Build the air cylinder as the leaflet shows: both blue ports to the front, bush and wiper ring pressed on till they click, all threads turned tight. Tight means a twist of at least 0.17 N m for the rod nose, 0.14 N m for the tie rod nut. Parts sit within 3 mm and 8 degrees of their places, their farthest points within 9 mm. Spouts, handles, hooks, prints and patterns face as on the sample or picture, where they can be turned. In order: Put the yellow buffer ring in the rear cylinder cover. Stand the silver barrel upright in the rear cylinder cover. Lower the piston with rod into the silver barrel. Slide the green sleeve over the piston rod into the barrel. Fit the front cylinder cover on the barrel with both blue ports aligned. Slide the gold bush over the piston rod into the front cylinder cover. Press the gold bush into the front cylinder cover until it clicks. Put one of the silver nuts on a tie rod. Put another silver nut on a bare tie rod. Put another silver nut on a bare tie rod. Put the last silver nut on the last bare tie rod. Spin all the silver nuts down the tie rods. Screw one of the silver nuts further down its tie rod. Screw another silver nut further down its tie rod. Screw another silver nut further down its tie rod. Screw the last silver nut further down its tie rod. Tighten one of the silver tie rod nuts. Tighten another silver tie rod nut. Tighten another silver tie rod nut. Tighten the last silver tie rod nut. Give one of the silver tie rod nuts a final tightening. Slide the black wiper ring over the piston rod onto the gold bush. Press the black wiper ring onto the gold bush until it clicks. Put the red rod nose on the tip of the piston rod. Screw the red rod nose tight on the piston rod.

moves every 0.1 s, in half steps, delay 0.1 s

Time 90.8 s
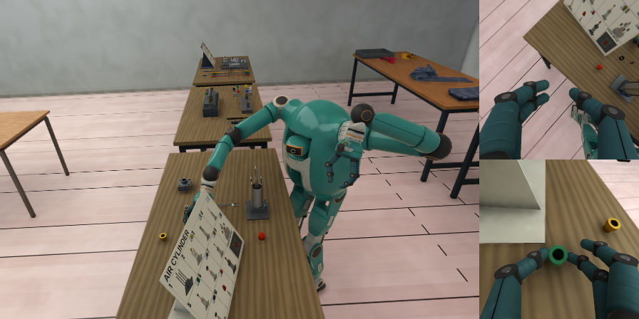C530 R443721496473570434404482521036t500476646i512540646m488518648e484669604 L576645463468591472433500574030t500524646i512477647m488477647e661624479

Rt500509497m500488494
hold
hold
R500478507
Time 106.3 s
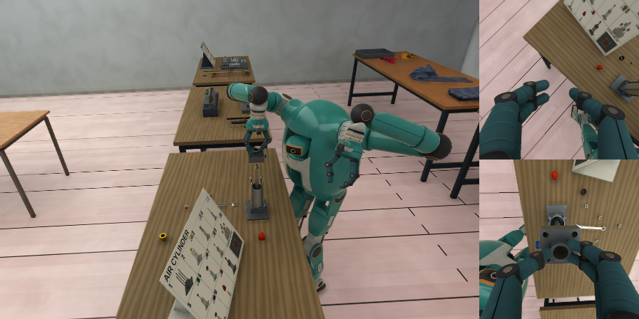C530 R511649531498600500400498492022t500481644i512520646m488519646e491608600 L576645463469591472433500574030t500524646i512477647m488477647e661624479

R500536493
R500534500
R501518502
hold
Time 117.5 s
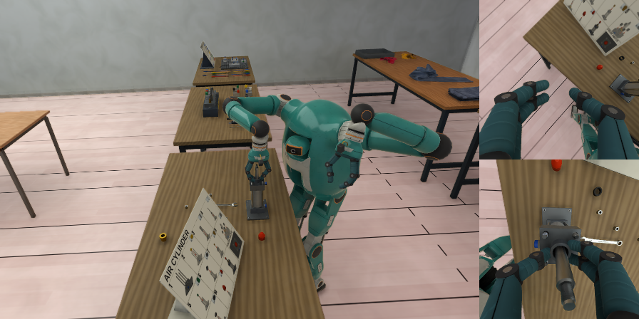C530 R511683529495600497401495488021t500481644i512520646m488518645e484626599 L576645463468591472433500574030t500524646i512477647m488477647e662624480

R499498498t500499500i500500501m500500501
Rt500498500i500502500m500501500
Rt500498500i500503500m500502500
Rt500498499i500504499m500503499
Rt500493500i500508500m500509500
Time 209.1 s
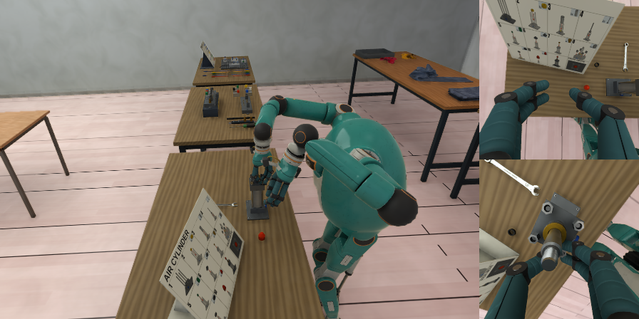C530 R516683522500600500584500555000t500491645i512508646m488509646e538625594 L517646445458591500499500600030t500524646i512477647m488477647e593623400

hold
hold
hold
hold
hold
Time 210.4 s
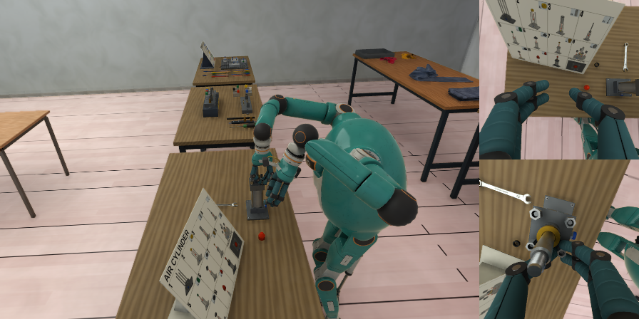C530 R516683522500600500595500532001t500490645i512508646m488509646e538624594 L517646445458591500499500600030t500524646i512477647m488477647e593623400

R500498500t500501500i500499500m500499500
Rt500499500i500501500m500501500
Rt500498500i500502500m500502500
Rt500497500i500503500m500504500
R500496500t500496500i500504500m500504500
R500478500t500493500i500509500m500508500
R498454499
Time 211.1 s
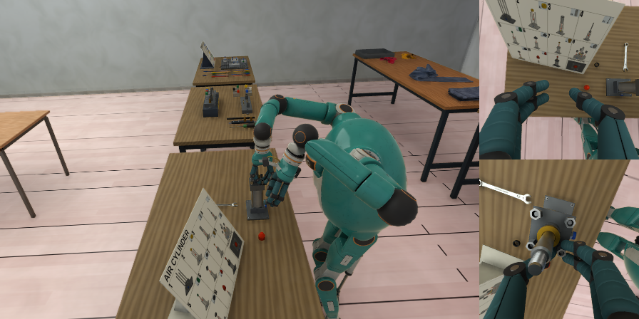C530 R516682522500600500595500532010t500486646i512512646m488513647e539623594 L517646445458591500499500600030t500524646i512477647m488477647e593623400

R500426500499506502500i500505501m500504500
R501408503496512505500
R499410508491514514500
R498430518486512519500i500499500
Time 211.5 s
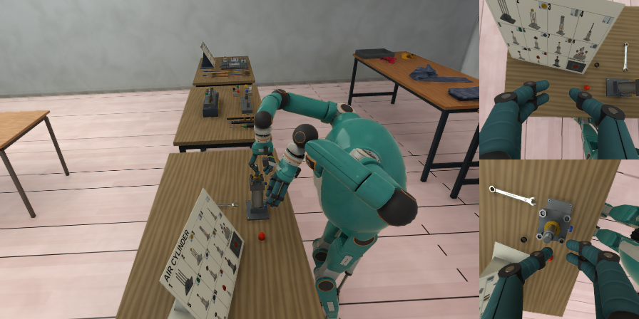C530 R516667522498600499596502528020t500481646i512519647m488518647e541616594 L517646444458591500499500600030t500524646i512477647m488477647e593623400

R493462536486512519500
R488496551492514512500
R482534564501516498500
R478560569507516485500
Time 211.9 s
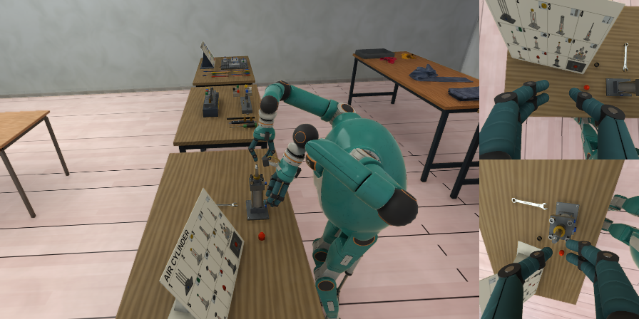C530 R514658530485598491597517518020t500481646i512518647m488518647e544611606 L517646445458591500499500600030t500524646i512477647m488477647e593623400

R482580557511514478500
R486590544511512478500
R493578523507510485500
R497560510504508495500
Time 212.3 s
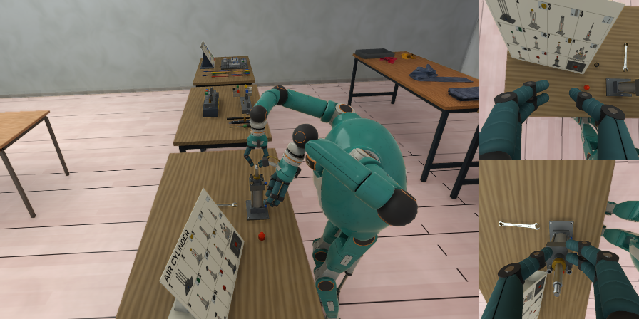C530 R510674542498600498600502508020t500481646i512518647m488518647e541620612 L517646445458591500499500600030t500524646i512477647m488477647e593623400

R501532503
hold
hold
hold
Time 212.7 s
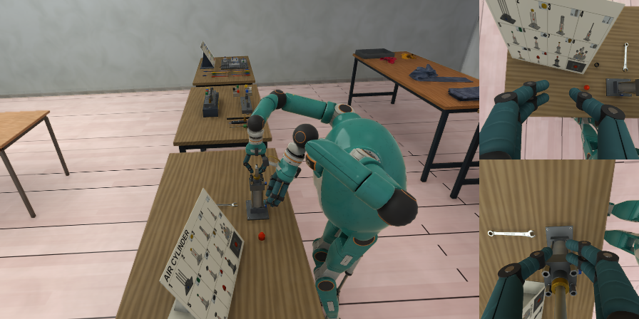C530 R510682544500600500600500504020t500481646i512518647m488518647e540624612 L517645445458591500499500600030t500524646i512477647m488477647e593623400

Rt500496500i500503500m500503500
Rt500488500i500512500m500512500
Rt500482500i500519500m500518500
hold
hold
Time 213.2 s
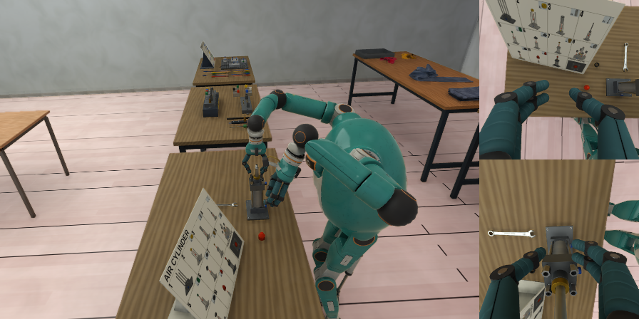C530 R510682543500600500600500504050t500466646i512533647m488533647e540624612 L517646445458591500499500600030t500524646i512477647m488477647e593623400

hold
Rm500502500
Rt500499500
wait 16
R494500494
R488500484500502500500
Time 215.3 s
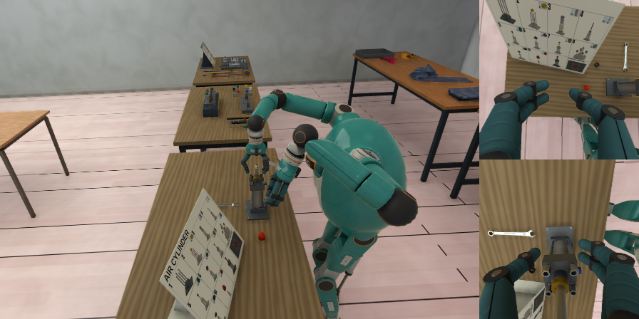C530 R510682543500600500600500504058t500462646i512537647m488537647e540624612 L517646445458591500499500600030t500524646i512477647m488477647e593623400

R490500457
R499500430
R501500416
R500500414m500495500
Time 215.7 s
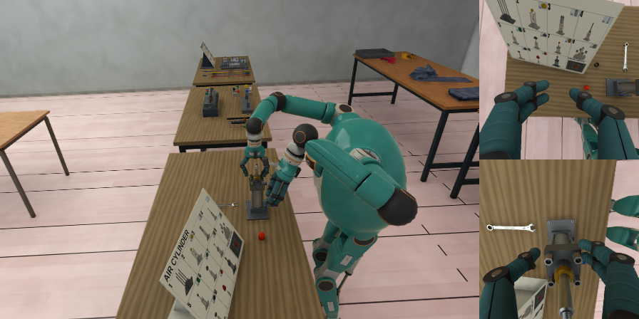C530 R509682535500600500600500504060t500462646i512537647m488542647e539624603 L517645445458591499499500600030t500524646i512477647m488477647e593623400

R500500414i500495500m500498500
R502500421i500498500
R513502458
R522504505
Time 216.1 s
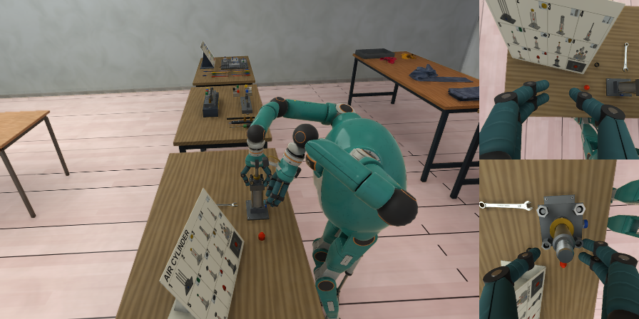C530 R510683517501600500600499503060t500462646i512540647m488538647e539625586 L517646445458591499499500600030t500524646i512477647m488477647e593623400

R515504557
R504502594
R499500609
R497500602
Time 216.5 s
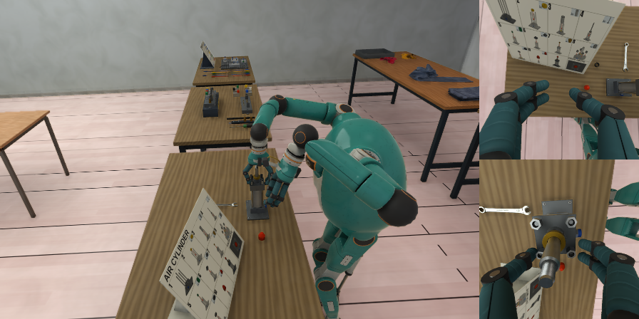C530 R512683526500600500600500503061t500459646i512537647m488537647e538624596 L517646444458591500499500600030t500524646i512477647m488477647e593623400

R487498569
R478496529
R483496476
R494498433
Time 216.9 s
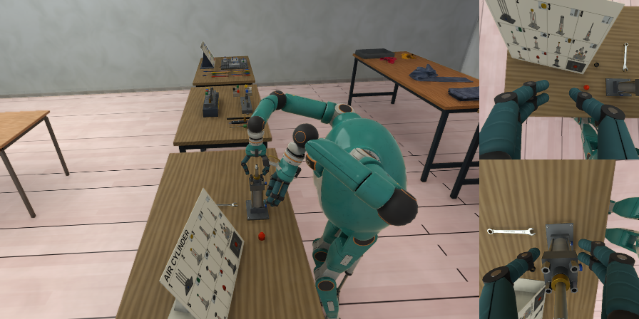C530 R509683541500600500600500503059t500461646i512537647m488537647e540624610 L517645445458591500499500600030t500524646i512477647m488477647e593623400

R501498416
R500498414
R500500414i500495499
R503500419
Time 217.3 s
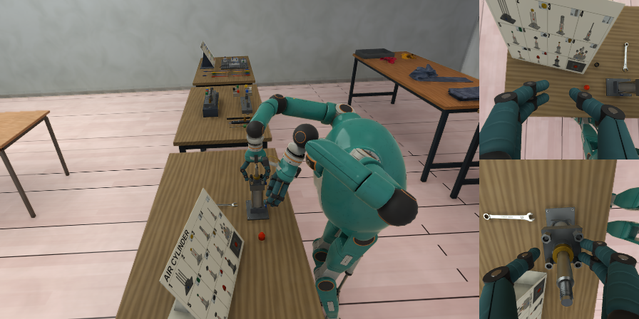C530 R509682523501600500600499504061t500462646i512538647m488541647e538625590 L517645445458591499499500600030t500524646i512477647m488477647e593623400

R514502456
R522504503i500496500
R515504557
R502502593
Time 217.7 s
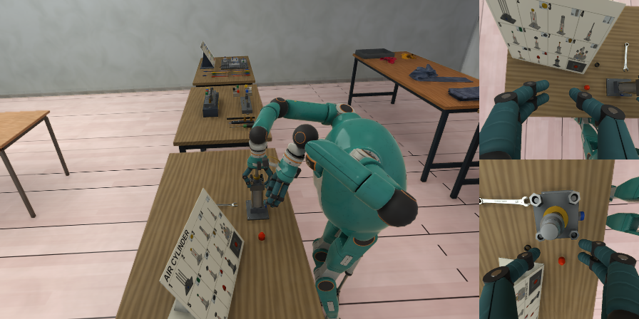C530 R512683516500600501600500503059t500462646i512537646m488537647e539624587 L517646444458591500499500600030t500524646i512477647m488477647e593623400

R498502606
R500502599
R501500563
hold
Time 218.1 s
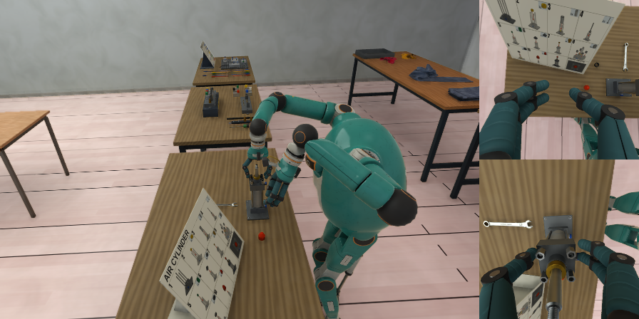C530 R512683537499600500600501503061t500459646i512537647m488537647e539624607 L517646445458591500499500600030t500524646i512477647m488477647e593623400

hold
hold
hold
hold
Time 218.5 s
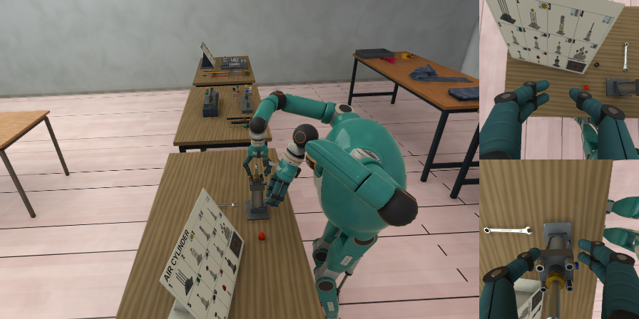C530 R512683540500600500600500503058t500462646i512536647m488537647e540624610 L517646444458591500499500600030t500524646i512477647m488477647e593623400

R484496510
R472494510
R480496477
R495498436
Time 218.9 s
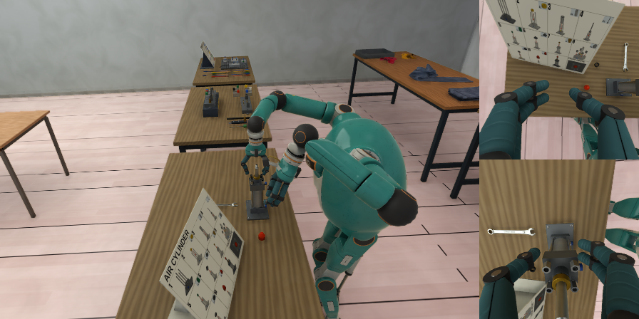C530 R508682541500600500600500503058t500462646i512536647m488537647e539624607 L517646445458591500499500600030t500524646i512477647m488477647e593623400

R502498415
R501500410499500502500m500494499
R499500410
R502500421
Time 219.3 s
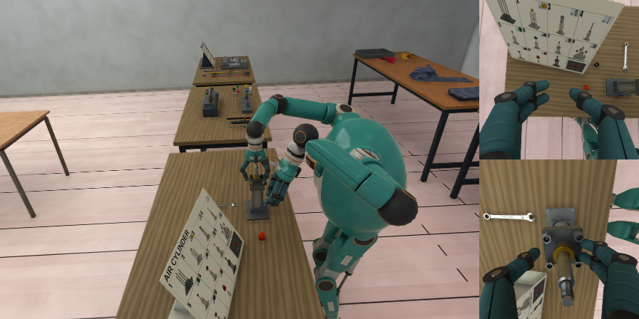C530 R509682526501600500600499504061t500462646i512539647m488541647e538625595 L517645445458591500499500600030t500524646i512477647m488477647e593623400

R516502457m500497500
R523504505m500499500
R518504556
R505502592
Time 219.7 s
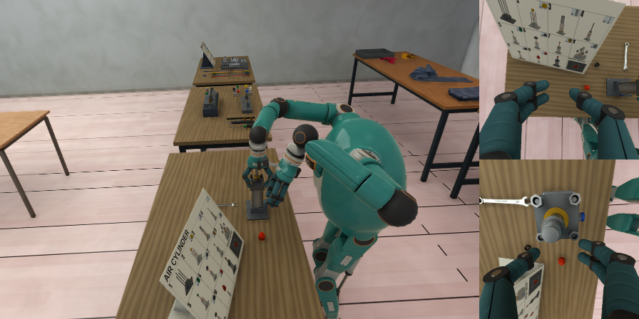C530 R512683517500600500600500504058t500462646i512537647m488537646e539625587 L517646444458591500499500600030t500524646i512477647m488477647e593623400

R498500606
R497500602
R486498571
R476496530
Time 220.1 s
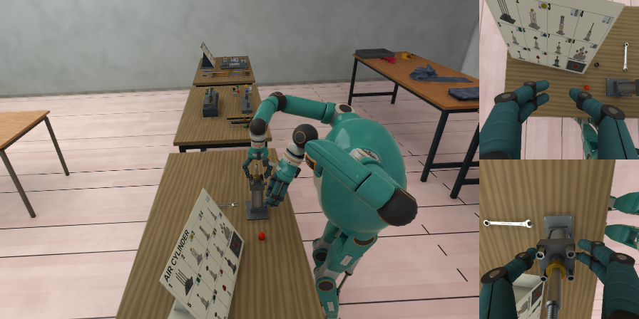C530 R512683537499600499600501504061t500459646i512537647m488537646e539624608 L517646445458591500499500600030t500524646i512477647m488477647e593623400

R481496475
R494498433
R502500415
R500498412
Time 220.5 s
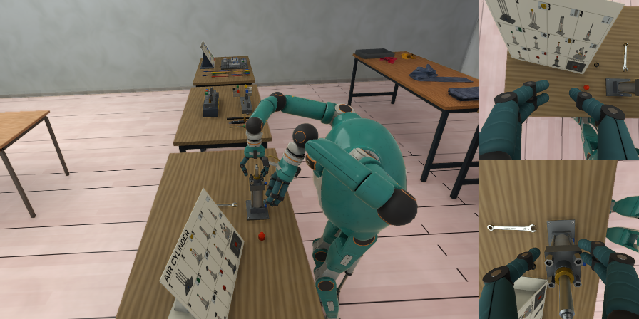C530 R509682533500600500600500504061t500462646i512539647m488540647e538625599 L517645445458591499499500600030t500524646i512477647m488477647e593623400

R499498411
R502500421
R514504456
R524504503
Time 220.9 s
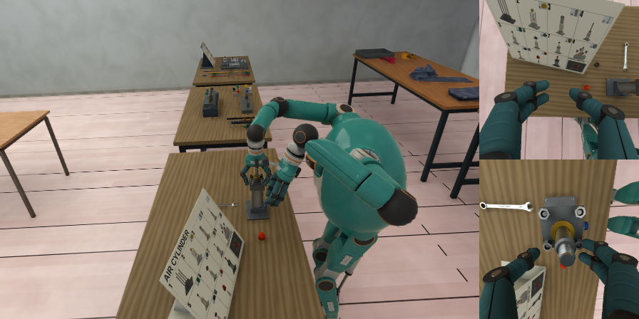C530 R510682516500600500600500504060t500462646i512539647m488537646e539625585 L517646445458591499499500600030t500524646i512477647m488477647e593623400

R518504556
R505502592
R497500608
R497500604
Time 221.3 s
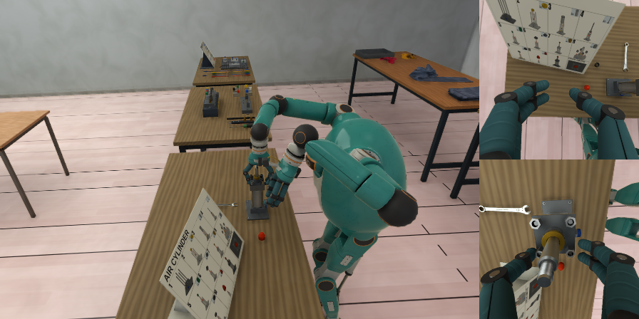C530 R512683526499600500600501504061t500459646i512537647m488537646e538624597 L517646444458591500499500600030t500524646i512477647m488477647e593623400

R486498571
R476496530
R481496475
R494498433
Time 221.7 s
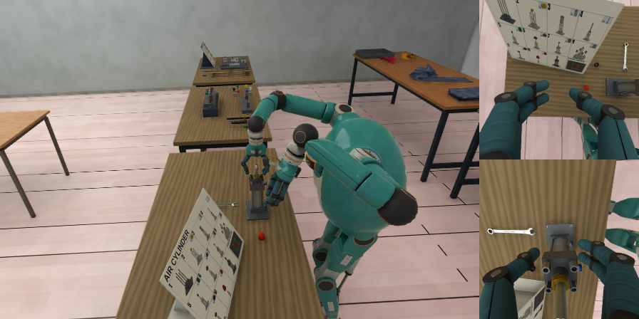C530 R509682541500600499600500504058t500461646i512537647m488537646e539625608 L517645445458591500499500600030t500524646i512477647m488477647e593623400

R501500416
R500498412
R499500411
R503500419
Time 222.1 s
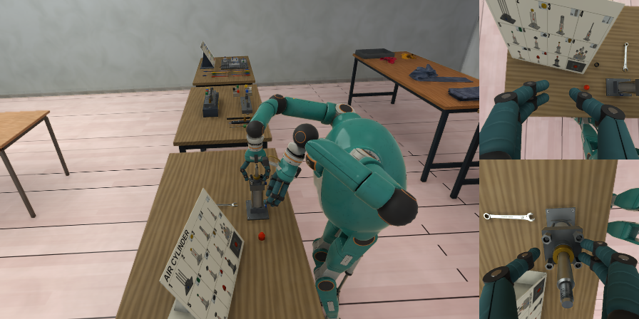C530 R509682526500600500600500504061t500462646i512539647m488541647e538625595 L517645445458591500499500600030t500524646i512477647m488477647e593623400

R514502456
R524504503
R518504556
R504502594
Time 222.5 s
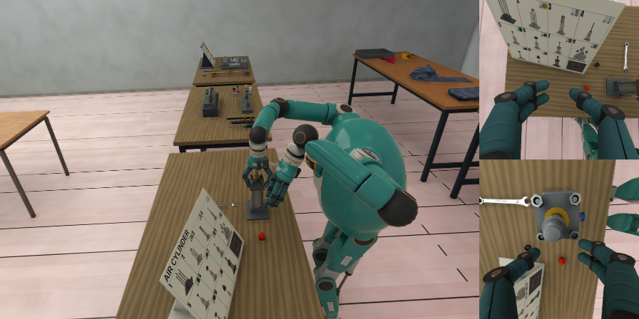C530 R512683517500600500600500504058t500462646i512537647m488537646e539625587 L517646444458591500499500600030t500524646i512477647m488477647e593623400

R497500610
R499500602
R501500563
hold
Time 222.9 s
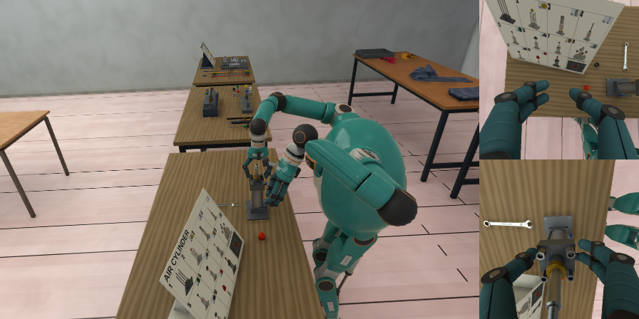C530 R512683538499600499600501504061t500459646i512537647m488537646e539624608 L517646445458591500499500600030t500524646i512477647m488477647e593623400

R500500500
hold
hold
hold
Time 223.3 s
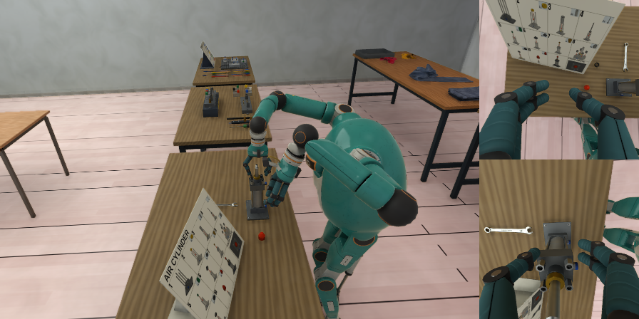C530 R512683540500600500600500504058t500462646i512537647m488537646e540625610 L517646444458591500499500600030t500524646i512477647m488477647e593623400

R485498508
R472496508
R479498474501502498500
R493500435
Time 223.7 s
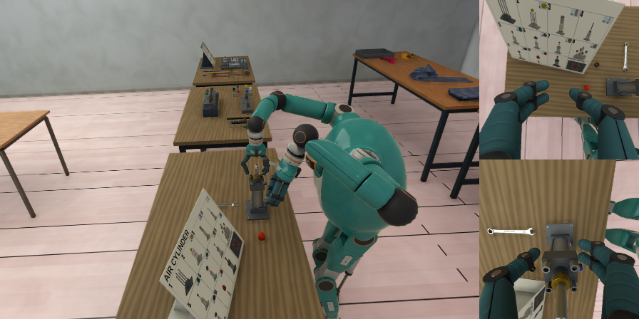C530 R509683541500600500600500504058t500462646i512537647m488537646e540625610 L517646445458591500499500600030t500524646i512477647m488477647e593623400

R502498415
R501498410m500494500
R499500411m500498500
R502500421
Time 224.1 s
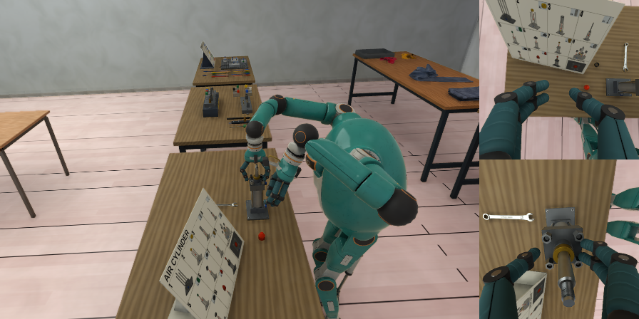C530 R509683526501600501600499504062t500462646i512539647m488541647e538625594 L517645445458591500499500600030t500524646i512477647m488477647e593623400

R516500455
R524502503499500502500
R518504556
R504502594
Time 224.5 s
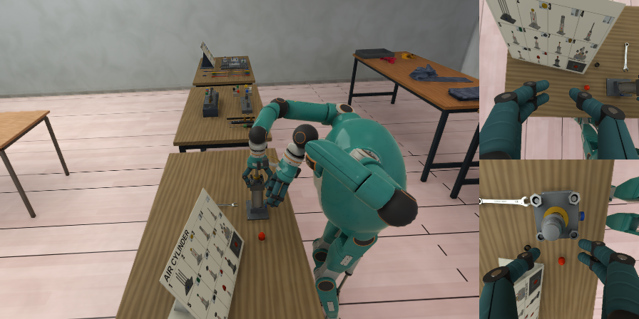C530 R512683518500600500600500504058t500462646i512537647m488537646e538625591 L517646444458591500499500600030t500524646i512477647m488477647e593623400

R497500608
R497500604
R486498571
R476498530t500504499
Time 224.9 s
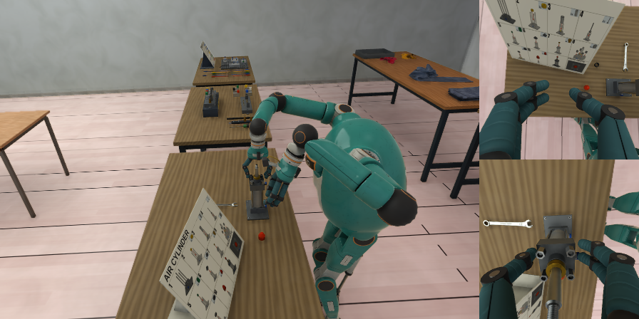C530 R512683537500600500600500504061t500459646i512537647m488537646e539625607 L517646445458591500499500600030t500524646i512477647m488477647e593623400

R481496475t500501500
R494500433
R502500415
R500498412
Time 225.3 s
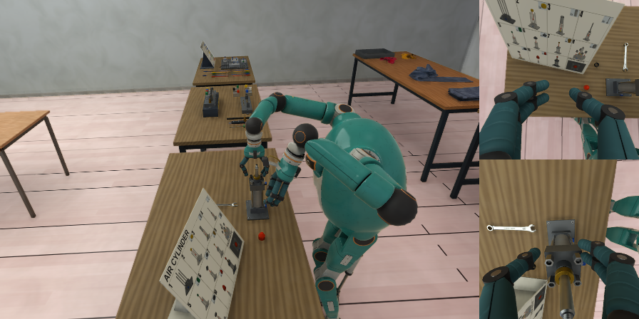C530 R509683535501600500600499504060t500462646i512537647m488542647e539625604 L517645445458591499499500600030t500524646i512477647m488477647e593623400

R499498411
R502500421
R514502454
R524504503
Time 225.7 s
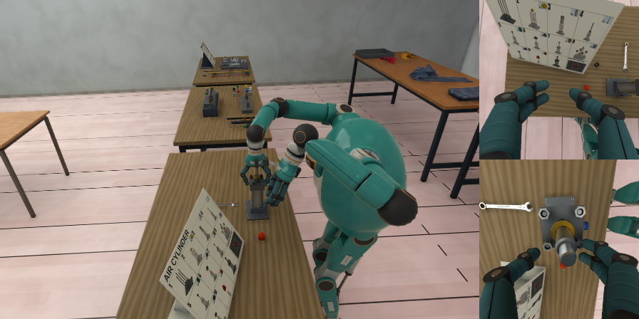C530 R509683517501600500600499504061t500462646i512541647m488538646e539625586 L517645445458591499499500600030t500524646i512477647m488477647e593623400

R518502556
R504500594
R499502609e506492600
R497502602
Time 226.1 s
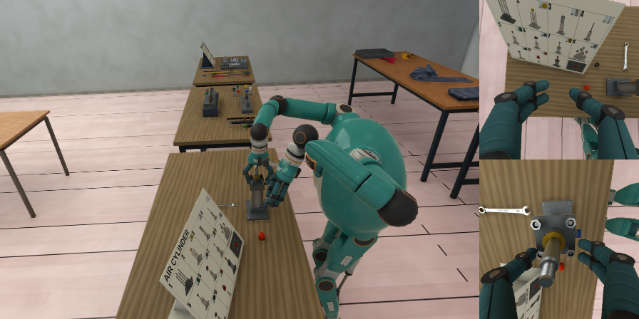C530 R512683526500600500600500504061t500459646i512537647m488537646e538625597 L517646444458591500499500600030t500524646i512477647m488477647e593623400

R485498569
R476498528t500504499
R480496477t500501500
R493498435
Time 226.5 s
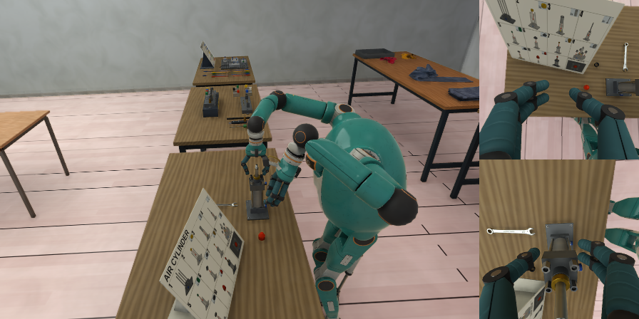C530 R509683541500600500600500503058t500462646i512537647m488537646e540624607 L517645445458591500499500600030t500524646i512477647m488477647e593623400

R502498415
R501500410
R499500410
R500500420
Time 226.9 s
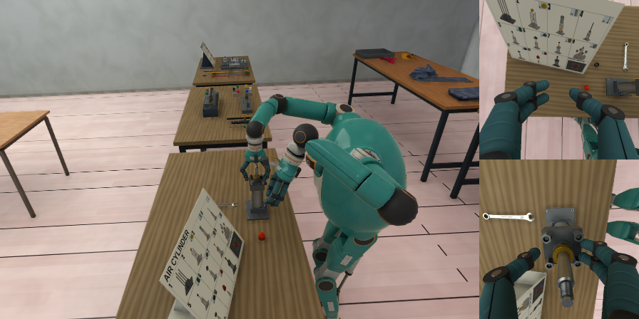C530 R509683526501600500600499504061t500462646i512539647m488541647e538624594 L517645445458591499499500600030t500524646i512477647m488477647e593623400

R514502456
R525504506
R518502556
R505500592
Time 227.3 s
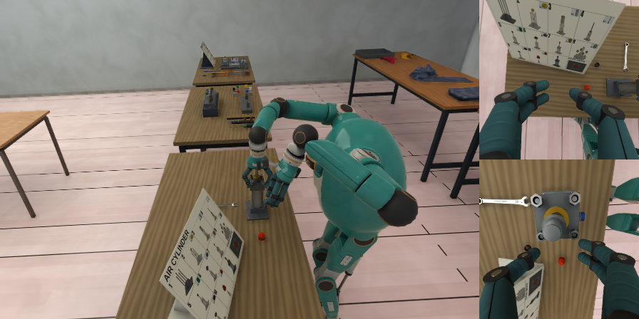C530 R512683517500600500600499504058t500462646i512537647m488537646e539624587 L517646444458591500499500600030t500524646i512477647m488477647e593623400

R497502610
R499502602
R501500563
R504500522t500504499
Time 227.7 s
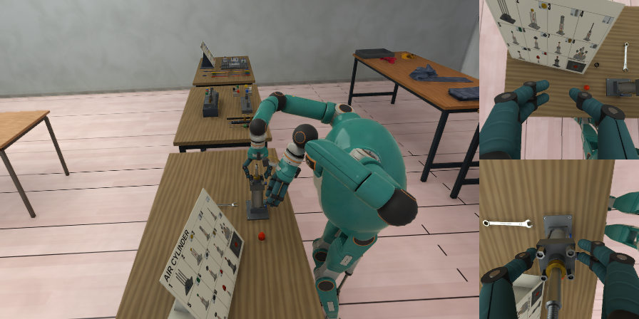C530 R512683537500600500600500504061t500459646i512537647m488537646e540624607 L517646445458591500499500600030t500524646i512477647m488477647e593623400

hold
R499500497
hold
Rt500499500
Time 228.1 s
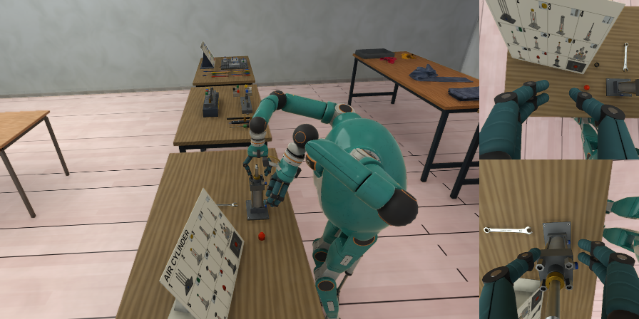C530 R512683540500600500600500504057t500463645i512537647m488537646e540624610 L517646444458591500499500600030t500524646i512477647m488477647e593623400

R492498504
R477496512
R475496494
R487500454
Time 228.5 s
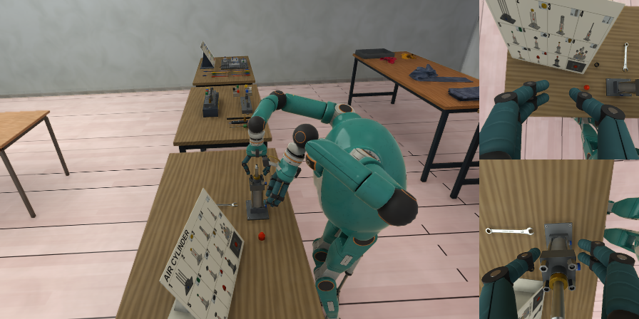C530 R509683541500600500600500503058t500462645i512537647m488537646e540624609 L517646445458591500499500600030t500524646i512477647m488477647e593623400

R499500424
R502498408
R501500410i500498500
R500500414
